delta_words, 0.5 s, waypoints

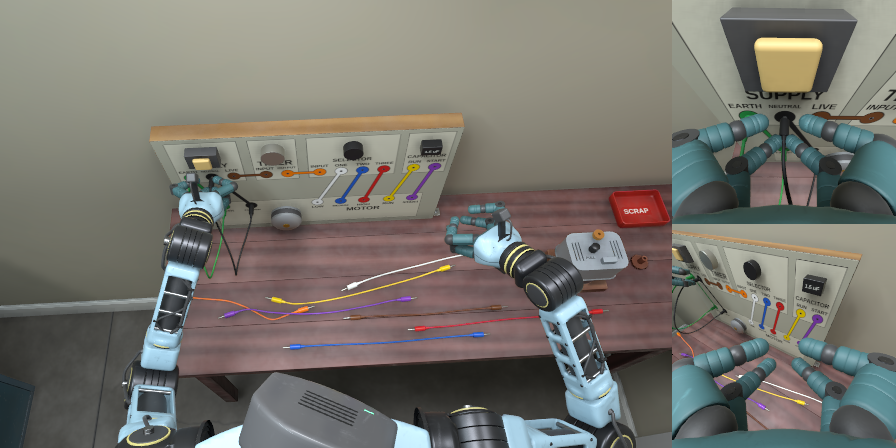R 231 857 455, -50 42 76, 84 0 55, 25, tips 19 -21 109, 19 21 110, -19 16 131, -19 -17 131. L -270 930 577, -5 47 88, 100 0 5, 25, tips 19 20 109, 19 -21 109, -19 -8 129, -19 8 130. Base. Camera 1996, 0 89 46, 100 0 0

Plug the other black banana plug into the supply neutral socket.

R near 1 open 1t500500500i500500500m500500500r500500500 L left 2 away 16 tipaway 0 close 1t500499499i500500500m500508500r500491499 B500500500
